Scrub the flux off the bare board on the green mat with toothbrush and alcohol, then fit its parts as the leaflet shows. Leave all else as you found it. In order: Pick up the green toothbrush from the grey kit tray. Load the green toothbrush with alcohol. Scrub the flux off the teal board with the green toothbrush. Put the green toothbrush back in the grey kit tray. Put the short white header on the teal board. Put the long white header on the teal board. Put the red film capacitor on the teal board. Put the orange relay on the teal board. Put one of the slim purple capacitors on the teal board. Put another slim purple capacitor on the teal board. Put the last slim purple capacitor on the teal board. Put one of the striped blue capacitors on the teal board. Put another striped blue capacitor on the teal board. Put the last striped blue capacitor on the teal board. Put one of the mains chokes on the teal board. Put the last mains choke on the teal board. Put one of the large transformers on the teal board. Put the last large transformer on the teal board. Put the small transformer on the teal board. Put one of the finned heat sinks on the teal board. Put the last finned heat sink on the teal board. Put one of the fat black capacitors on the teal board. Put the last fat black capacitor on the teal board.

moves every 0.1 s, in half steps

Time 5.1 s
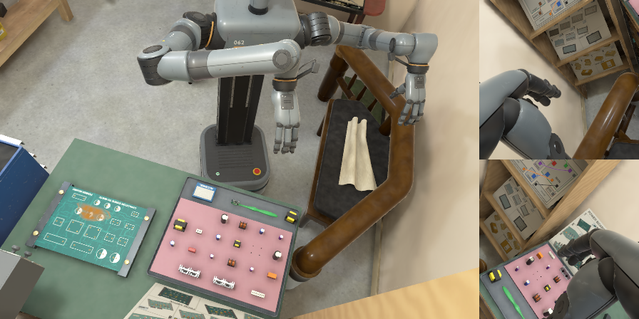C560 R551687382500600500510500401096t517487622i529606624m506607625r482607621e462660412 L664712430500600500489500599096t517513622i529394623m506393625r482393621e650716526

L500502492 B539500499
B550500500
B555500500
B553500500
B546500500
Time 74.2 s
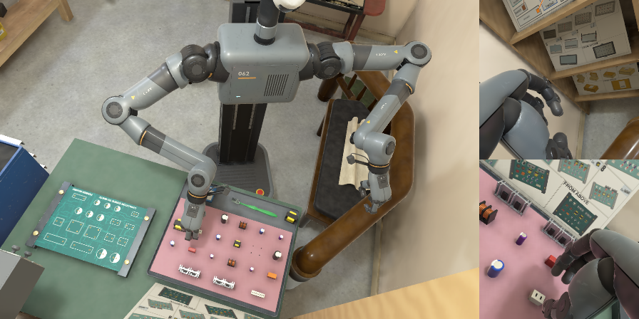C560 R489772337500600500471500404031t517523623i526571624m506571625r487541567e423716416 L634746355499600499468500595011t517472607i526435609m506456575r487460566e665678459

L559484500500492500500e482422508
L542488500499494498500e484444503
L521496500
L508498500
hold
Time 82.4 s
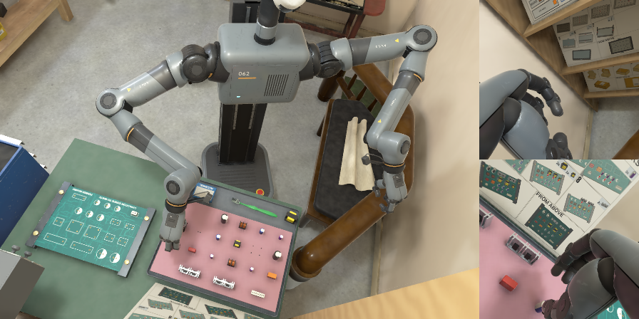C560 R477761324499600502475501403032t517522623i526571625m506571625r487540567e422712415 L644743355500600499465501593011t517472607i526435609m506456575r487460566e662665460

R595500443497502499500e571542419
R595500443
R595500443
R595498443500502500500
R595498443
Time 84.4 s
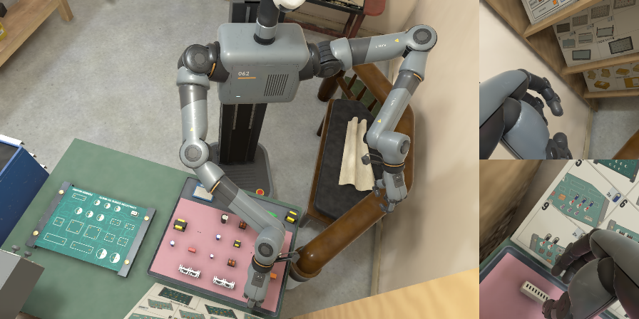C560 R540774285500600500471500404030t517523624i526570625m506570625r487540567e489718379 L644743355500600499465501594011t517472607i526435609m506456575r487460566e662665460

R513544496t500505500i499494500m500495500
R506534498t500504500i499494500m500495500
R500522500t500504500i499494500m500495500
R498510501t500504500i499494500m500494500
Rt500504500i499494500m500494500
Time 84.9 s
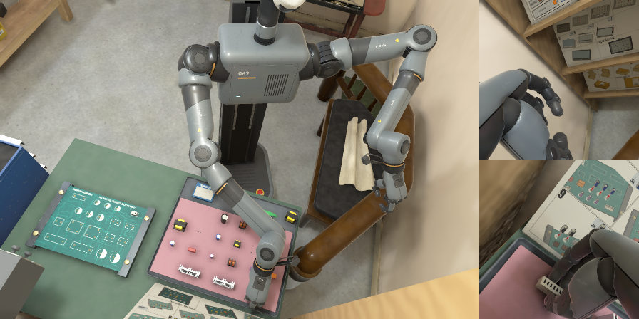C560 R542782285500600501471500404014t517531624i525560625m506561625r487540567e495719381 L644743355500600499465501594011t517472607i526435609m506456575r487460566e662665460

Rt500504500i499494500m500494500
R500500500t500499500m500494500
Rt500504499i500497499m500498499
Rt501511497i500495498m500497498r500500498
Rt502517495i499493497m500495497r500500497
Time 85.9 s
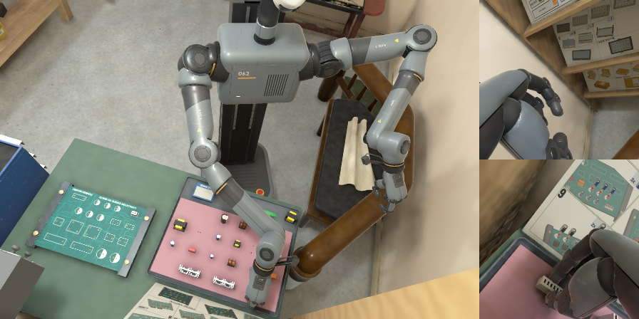C560 R542782285500600500471500404007t517533623i524556625m506557625r487540561e494719380 L644743355500600499465501594011t517472607i526435609m506456575r487460566e662666460

R500466500
R496454501r500501497
R484440509e452486488
R464434518
R436448530r500501499
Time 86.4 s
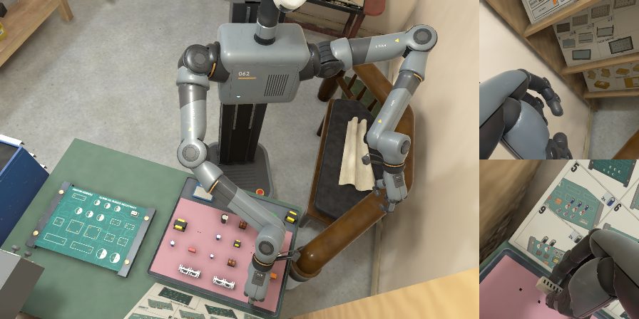C560 R538768286500600500471500404007t517533623i524556625m506557625r487541557e484717378 L644743355500600499465501594011t517472607i526435609m506456575r487460566e662665460

R414468541
R406488546
R402496547502500499500
R404502549e400508542
R404502549e404500547
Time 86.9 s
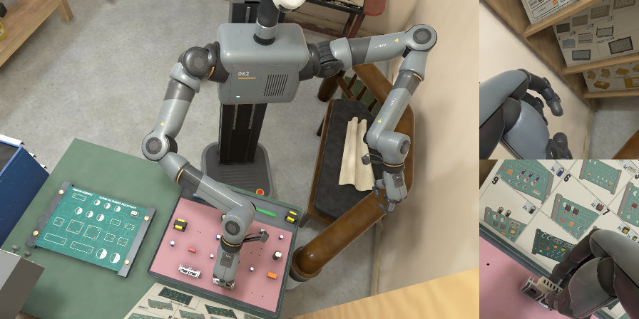C560 R514764299500600500471500404007t517533623i524556625m506557625r487542557e456721387 L644743355500600499465501594011t517472607i526435609m506456575r487460566e662665460

R402502549e410496553
R402502547e414492558
R404502547
R402502549
R404500549
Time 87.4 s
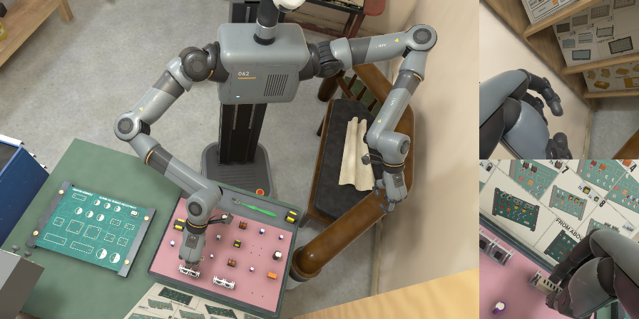C560 R488764312500600500471500404007t517533623i524556625m506557625r487542557e433718403 L644743355500600499465501594011t517472607i526435609m506456575r487460566e662665460

R404502549
R406500546e436452570
R404500547
R404500547
R404502547
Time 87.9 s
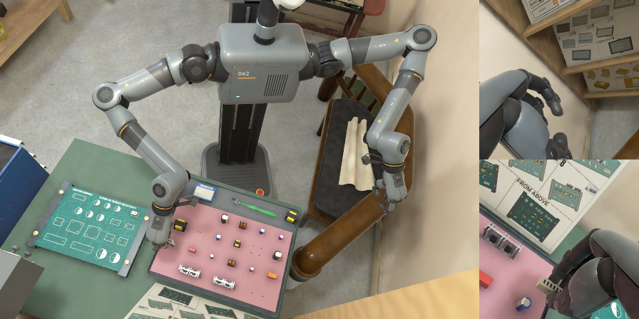C560 R462764325500600500471500404007t517533623i524556625m506557625r487542557e416705423 L644743355500600499465501594011t517472607i526435609m506456575r487460566e662665460

R404500547
R406500546e478394557
R404500547
R404500547
R407500546500498500500
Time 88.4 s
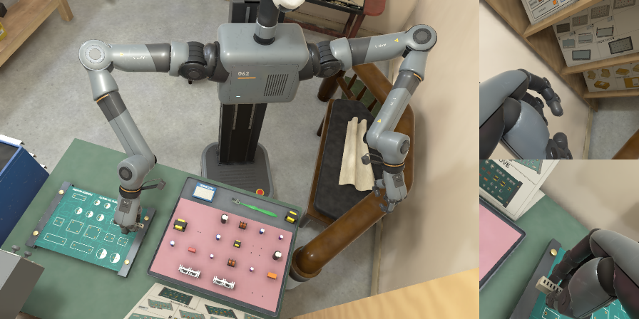C560 R436764338500600500471500404007t517533623i524556625m506557625r487542557e412675437 L644743355500600499465501594011t517472607i526435609m506456575r487460566e662665460

R409500545
R408500548
R402496547
R400498550
R404502549
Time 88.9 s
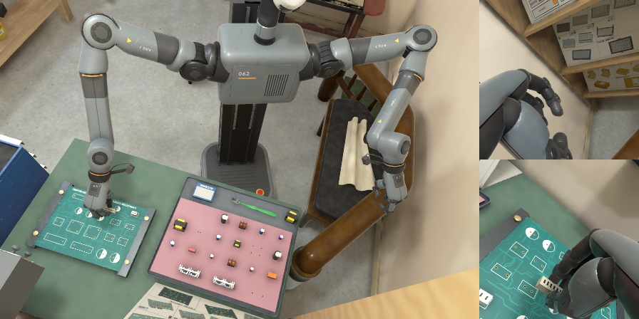C560 R410763350500600500472500404007t517533623i524556625m506557625r487542557e419654439 L644743355500600499465501593011t517472607i526435609m506456575r487460566e662665460

R416504545502500499500
R427504540
R430504537
R428512537
R423522541
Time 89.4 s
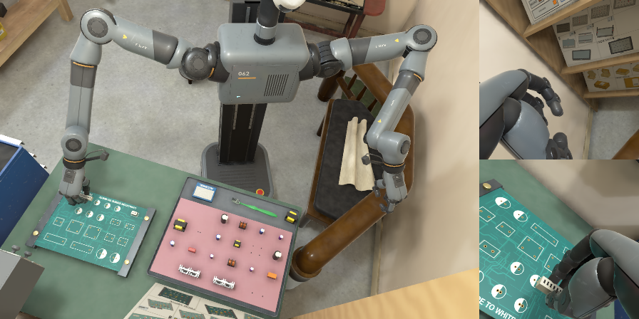C560 R390765361500600501472501404007t517533623i524556625m506557625r487542557e416660449 L644743355500600499465501594011t517472607i526435609m506456575r487460566e662665460

R435536535
R453550525
R474550512e492528488
R490538503
R500526506
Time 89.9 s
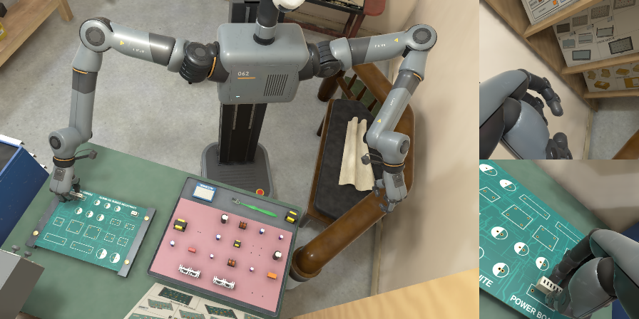C560 R379776367501600501473501404007t517533623i524556625m506557625r487542557e414668449 L644743355500600499465501594011t517472607i526435609m506456575r487460566e662665460

R501508502i499490496m500493497r500501500
hold
hold
R500482500
R500464500
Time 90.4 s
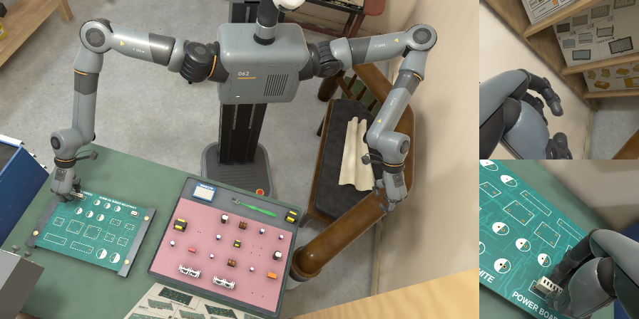C560 R378775367500600500472501404007t517533623i524556625m506557625r486543557e414668449 L644743355500600499465501594011t517472607i526435609m506456575r487460566e662665460

R501450502
R502438499e514458506
R502430499e518456509 Le500502500
R500424500e520454510
R502436499
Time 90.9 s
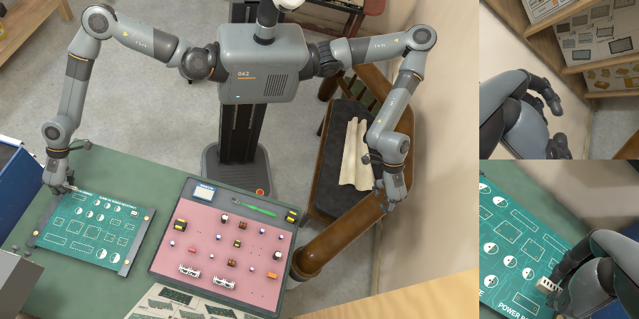C560 R379758367500600501472501404007t517533623i524556625m506557625r486543557e418656452 L644743355500600499465501593011t517472607i526435609m506456575r487460566e662665460

R502468499
R500492500502500499500
hold
hold
hold
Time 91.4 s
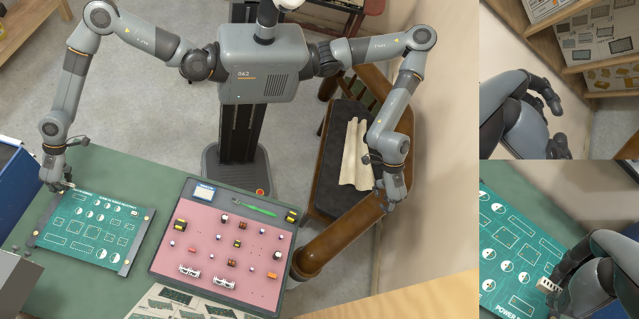C560 R379754367500600502472502404007t517533623i524556625m506557625r486543557e420653452 L644743355500600499465501594011t517472607i526435609m506456575r487460566e662665460

hold
R499498498
R499500496
R498500494499502498500
R498500492
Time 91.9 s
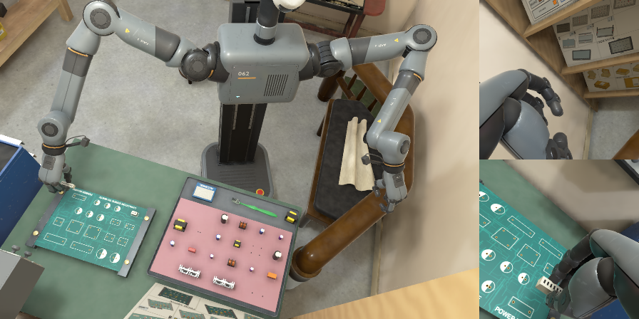C560 R379754366501600501472502404007t517533623i524556625m506557625r486543557e419654451 L644743355500600499465501594011t517472607i526435609m506456575r487460566e662665460

R498500492500504500500
R497500490501506502500
R495500489
R496500487500504500500
R496500487500506500500e502496485
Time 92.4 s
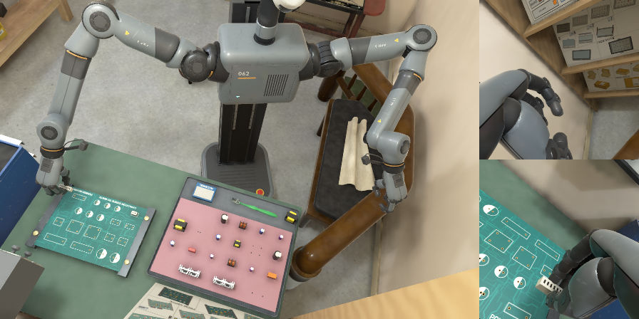C560 R378754364501600502468502405007t517533623i524556625m506557625r486543557e419654448 L644743355500600499465501594011t517472607i526435609m506456575r487460566e662665460

R496502489500506500500e503494482
R498502488500506500500e503496484
R498500486498506501500e503498484 Le497496499
R496500487498506501500e503496484
R498502488500504500500e503496482 Le503504501
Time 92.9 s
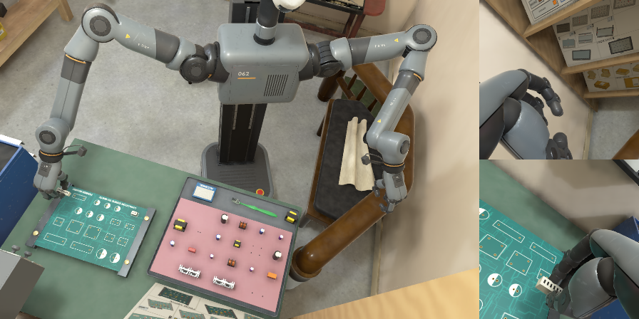C560 R376755360501600501462501407007t517533623i524556625m506557625r486543557e420653444 L644743355500600499465501594011t517472607i526435609m506456575r487460566e662665460

R500502487500504500500e504496480
R502502485500506500500e504496480
R501502483501506502500e506496479
R500502481501504502500e507496477
R504504480500504500500e507496475
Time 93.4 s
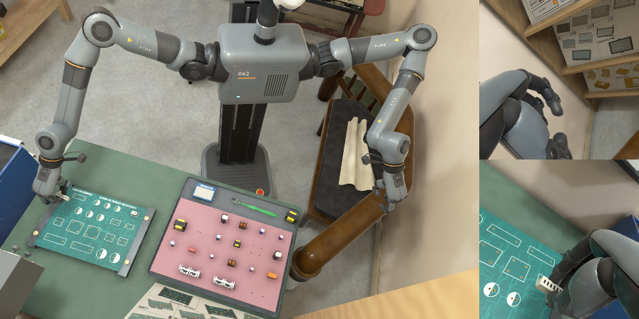C560 R377755356500600501458501409007t517533623i524556625m506557625r486543557e421652438 L644743355500600499465501594011t517472607i526435609m506456575r487460566e662665460

R506504479500504500500e507498477 Le503506501
R509504481498504501500e504500480
R509504481499504503500
R510506480e495510497
R510506480500502500500e489518505
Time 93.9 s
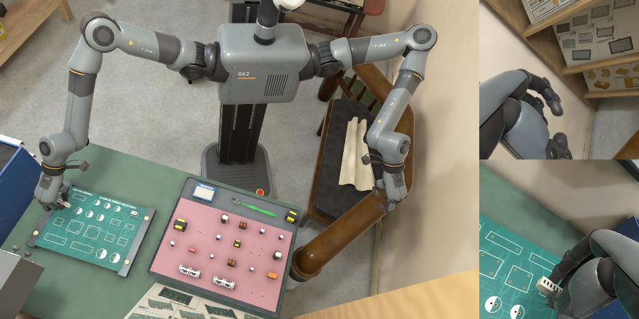C560 R379757350500600501455501410007t517533623i524556625m506557625r486543557e422652434 L644743355500600499465501594011t517472607i526435609m506456575r487460566e662665460

R512506484e481526519
R515506481e477532522
R520508477e479534515
R526510471e482536508
R551514448500496500500e480550496
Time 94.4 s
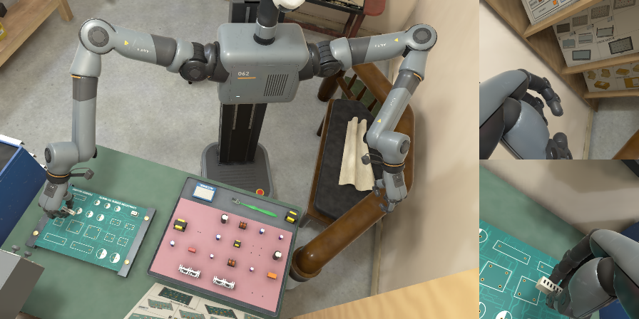C560 R384759345501600501455501411007t517533623i524556625m506557625r486543557e417661438 L644743355500600499465501594011t517472607i526435609m506456575r487460566e662665460

R591518421500492500500 Le503504501
R601512422500492500500
R584504447e488558487
R557498474e492548500 Le500500500
R536498493500500500500e492542509
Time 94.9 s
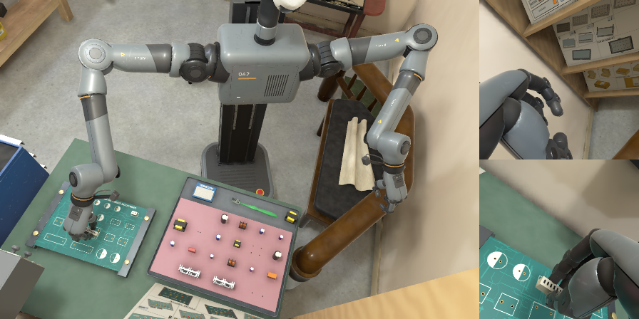C560 R405762329501600501459502409007t517533623i524556625m506557625r486543557e412677434 L644744355500600500465501593011t517472607i526435609m506456575r487460566e662665460

R528492495e492542513 Le503504501
R521494500e493548517
R517490501e493560523 Le503506501
R514486504e496576526
R507482508500498500500e500586527
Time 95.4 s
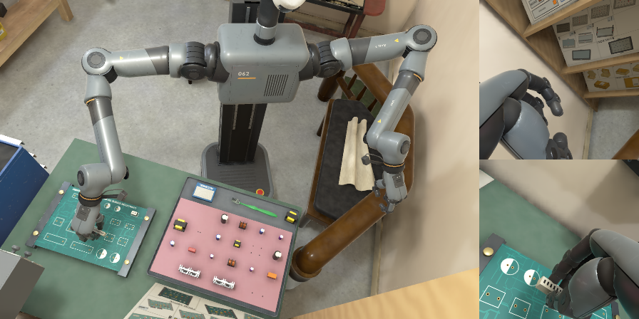C560 R411759329501600501460501409007t517533623i524556625m506557625r486543557e411692439 L644743355500600499464501593011t517472607i526435609m506456575r487460566e662666460

R501480510500496500500e508590525 Le499498498
R497478509500494500500e514588519
R489474512500492500500e519582515
R480470517500492500500e523576512
R466470525500490500500e526572511
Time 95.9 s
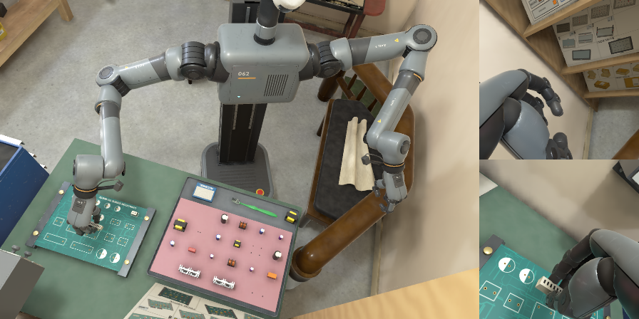C560 R408752332501600500465501406007t517533623i524556625m506557625r486543557e415715445 L644743355500600499465501594011t517472607i526435609m506456575r487460566e662665460

R454476535500490500500e528566510
R445484545503492501500e529558512
R443490551503494501500e528548514
R442498556e526542517
R445504559500498500500e525536519
